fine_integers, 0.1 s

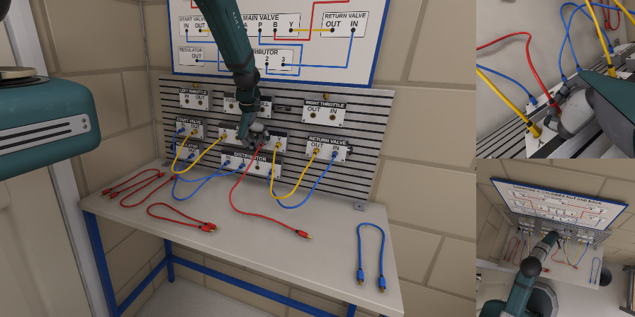R 690 -93 168, 42 -58 -70, -12 73 -68, 2, tips 19 34 107, 20 57 108, 6 45 62. Camera -59 -391 466, 81 43 -39, 47 -88 2
69038,-9344,16841,-3748,25722,-9708,169,1942,3419,10718,1993,5694,10759,617,4484,6247

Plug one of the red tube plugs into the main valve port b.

69456,-9313,16828,-3760,25732,-9685,0,1978,4355,10310,2076,4728,10183,615,4474,6244
